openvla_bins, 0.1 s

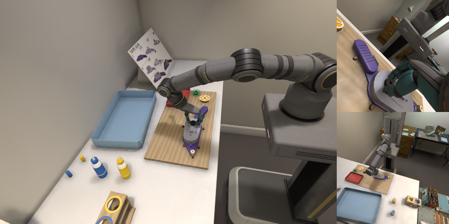R 116 45 861, 10 75 65, 95 12 -28, 22, tips 13 21 105, 18 56 105, 4 56 105. Base. Camera 662, -9 -75 -65

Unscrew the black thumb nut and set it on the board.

128 128 128 128 128 128 14 127 122 130 128 131 129 128 128 128 128 128 128
